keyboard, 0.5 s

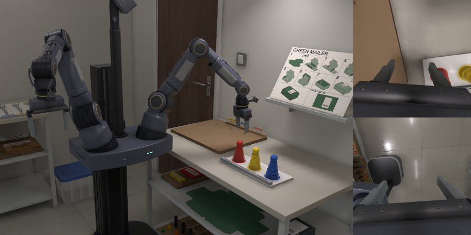R -456 428 1207, 0 100 0, -81 0 -59, 110. L 363 614 1800, 8 99 6, 37 3 -93, 74. Base. Camera 754, 0 30 96, 100 -1 0

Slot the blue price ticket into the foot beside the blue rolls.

L> d33 f23 w130 i3 q6 l6
